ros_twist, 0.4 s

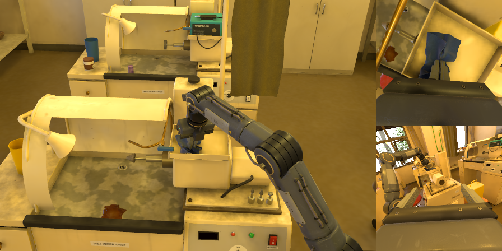R 336 -95 1078, 34 94 -7, 93 -34 -16, 110. L 441 603 989, 32 13 -94, 38 -93 0, 3. Camera -701 552 1767, 85 5 -52, 6 -100 1

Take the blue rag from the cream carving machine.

right_twist: {linear: {x: 0.001, y: 0.001, z: 0.000}, angular: {x: 0.00, y: 0.00, z: 0.00}}
right_gripper: {position: 0.110}
left_twist: {linear: {x: -0.049, y: -0.046, z: 0.159}, angular: {x: 0.00, y: 0.00, z: 0.00}}
left_gripper: {position: 0.000}
